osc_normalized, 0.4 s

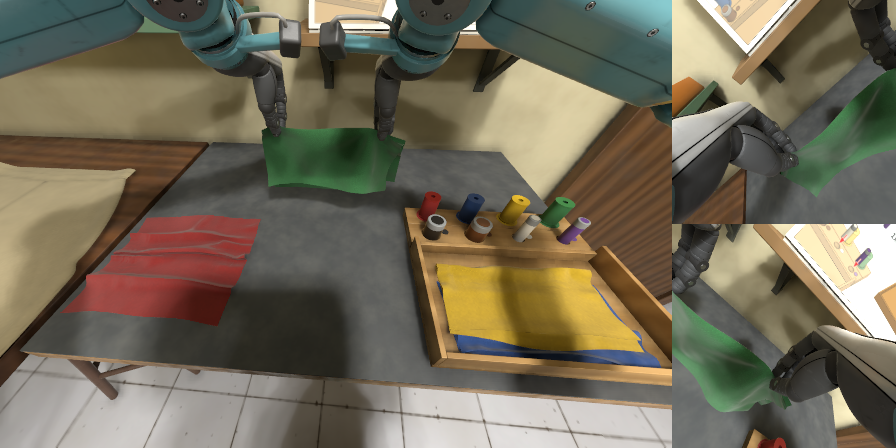R 633 -44 190, 14 0 -99, 99 0 14, 0, tips 16 40 124, 22 54 125, 4 53 124. L 633 131 191, 14 0 -99, -99 0 -14, 0, tips 16 -40 124, 21 -54 125, 4 -53 124. Base. Head 4 46. Camera 260 6 352, 69 5 -72, 7 -100 0

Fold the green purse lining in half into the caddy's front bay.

[-0.009, -0.008, 0.017, 0.000, 0.000, 0.000, 1.00, 0.000, 0.000, 0.000, 0.000, 0.000, 0.000, 0.000, 0.000, 0.000, -0.009, -0.007, 0.015, 0.000, 0.000, 0.000, 1.00, 0.000, 0.000, 0.000, 0.000, 0.000, 0.000, 0.000, 0.000, 0.000, 0.000, 0.000, 0.000, 0.000, 0.000]
